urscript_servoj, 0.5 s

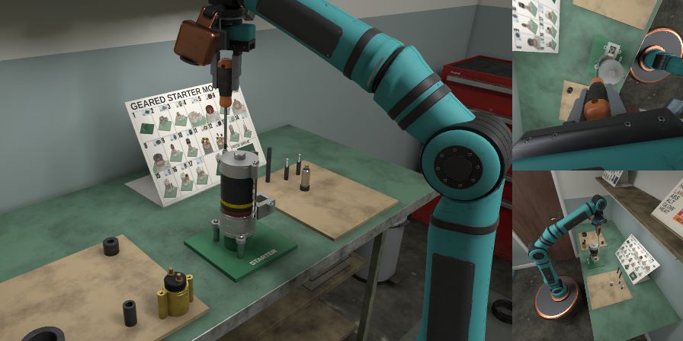R joints 0 2 66 0 112 -109, 619 5 394, 0 0 -100, -94 -33 0, 31. Base. Camera 8 739 654, 52 -73 -44, -80 -59 4
servoj([-0.0080, 0.0314, 1.1556, 0.0008, 1.9531, -1.9035])
rq_move(182)
set_base([0.000, 0.000, 0.0000])

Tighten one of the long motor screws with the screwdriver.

servoj([-0.0097, 0.0312, 1.1581, -0.0010, 1.9541, -0.7118])
rq_move(204)
set_base([0.000, 0.000, -0.0001])
